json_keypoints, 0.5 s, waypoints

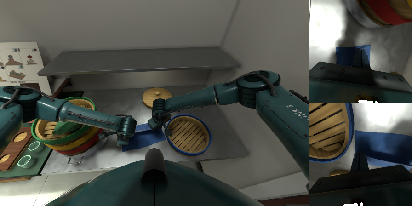R 452 -26 62, 17 -2 -98, -58 81 -12, 2. L 403 176 65, 31 37 -88, 93 7 36, 2. Base. Head 0 46. Camera 110 0 610, 70 0 -72, 0 -100 0
{"right": {"points": [430.7, -24.3, 180.1, 458.0, -35.3, 63.3, 445.0, -17.3, 60.7]}, "left": {"points": [366.5, 132.0, 170.5, 413.5, 176.7, 69.0, 393.2, 175.1, 61.2]}, "base": [0.0, 0.0, 0.000], "head": [-0.001, 0.800]}

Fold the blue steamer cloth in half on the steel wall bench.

{"right": {"points": [409.4, -27.6, 161.9, 440.3, -38.4, 45.9, 428.0, -21.8, 43.0]}, "left": {"points": [340.2, 128.5, 148.3, 393.6, 173.0, 50.0, 375.6, 171.5, 41.5]}, "base": [0.2, 0.0, 0.000], "head": [0.002, 0.798]}
